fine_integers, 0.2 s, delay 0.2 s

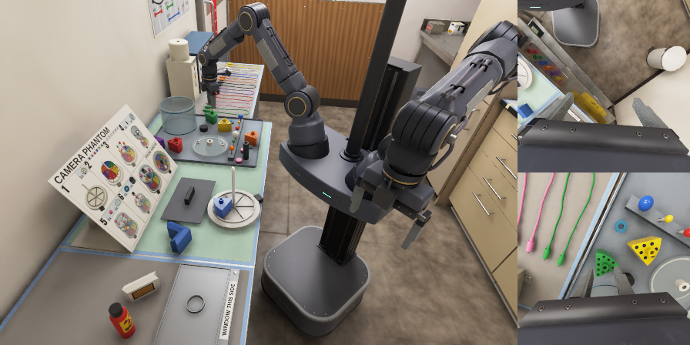R 164 -673 98, 0 0 -100, 22 97 0, 38. L 397 322 308, 0 0 -100, 0 100 0, 110. Base. Camera 854 459 758, -52 -58 -63, -76 64 4
16367,-67265,9775,-3528,-31200,5,3773,39678,32223,30756,-1,-31398,-23,11000,0,0,0

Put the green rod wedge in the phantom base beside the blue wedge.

16455,-67062,8064,-3527,-31201,6,2673,39671,32232,30755,-1,-31407,-10,11000,-4,-1,0
